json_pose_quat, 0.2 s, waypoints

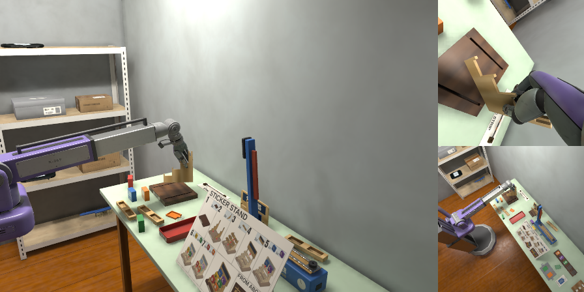R 859 24 158, 28 -47 -84, 31 87 -38, 1, tips 16 40 122, 21 58 122, 4 54 123, -13 50 119, -28 53 107. Base. Camera 66 -1378 797, 55 77 -31, 82 -58 1
{"arm": {"position": [0.859, 0.024, 0.158], "rotation": [0.175, 0.120, 0.951, -0.224], "gripper": 0.001, "thumb": [0.016, 0.040, 0.122], "index": [0.021, 0.058, 0.122], "middle": [0.004, 0.054, 0.123], "ring": [-0.013, 0.050, 0.119], "little": [-0.028, 0.053, 0.107]}, "base": [0.000, 0.000, 0.000]}

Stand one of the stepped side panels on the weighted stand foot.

{"arm": {"position": [0.857, 0.118, 0.147], "rotation": [0.169, -0.014, 0.961, -0.216], "thumb": [0.015, 0.059, 0.114], "index": [0.020, 0.049, 0.119], "middle": [0.005, 0.047, 0.119], "ring": [-0.012, 0.049, 0.119]}}
